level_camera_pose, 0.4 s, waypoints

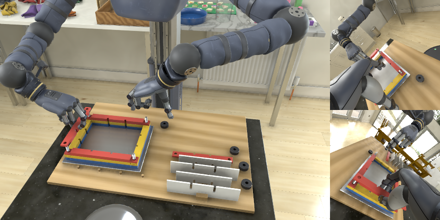R -282 544 621, 20 98 -5, 96 -20 -18, 15, tips 15 32 124, 24 61 125, 5 61 125, -10 42 57, -20 38 54. L -46 489 616, 0 100 0, 91 0 -42, 96, tips 15 12 123, 24 -105 124, 6 -106 125, -10 -40 67, -21 -39 60. Base. Camera 635, -1 62 78, 100 2 0
R430636405520598495596480482015t500500500i500500500m500500500r500500500l500500500 L488622404500600500591500458096t500500500i500500500m500500500r500500500l500500500 B500500500

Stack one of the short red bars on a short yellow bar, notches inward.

R430636405520598496596480482000t503527489i497485495m500489495r500500499l501500500
